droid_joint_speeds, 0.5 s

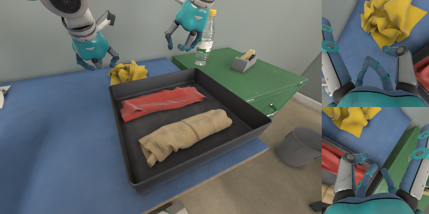R joints 104 65 -121 114 64 -40 -172, 506 -274 137, 44 5 -89, -20 -97 -15, 44, tips 0 -28 123, 98 0 106, 0 30 123, -2 0 114. L joints 90 14 -95 70 -117 57 -12, 574 -30 92, 51 -9 -86, -16 -99 1, 45, tips 0 28 123, 98 0 107, 0 -30 123, 18 0 95. Torso joints 466. Base. Head -26 43. Camera 151 -36 264, 66 -32 -68, -43 -90 0

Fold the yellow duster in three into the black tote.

[0.21, -0.16, -0.31, -0.07, 0.00, 0.23, 0.02, 0.64, 0.000, 0.000, 0.000, 0.000, 0.000, 0.000, 0.000, 0.000, 0.000, 0.017, 0.000, -0.018, -0.03, -0.04, -0.02, -0.12, 0.01, -0.08, -0.16, 0.64, 0.000, 0.000, 0.000, 0.000, 0.000, 0.000, 0.000, 0.000, 0.000, 0.000, 0.000, -0.009, 0.002, 0.000, 0.000, 0.000, 0.00, 0.00]
